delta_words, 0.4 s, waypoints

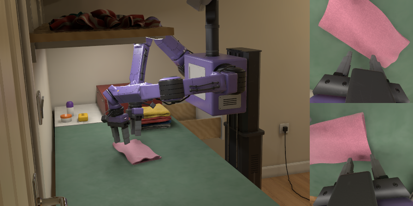R -114 563 1839, -2 99 -16, -41 14 90, 48. L -167 549 1680, 13 99 2, 76 -8 -64, 51. Base. Camera 1398, -1 22 97, 100 4 0

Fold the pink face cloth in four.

R left 5 down 13 away 1 tipnear 1 tipleft 2 L left 32 down 12 away 94 tipnear 1 cw 25 tipright 4 B500500500
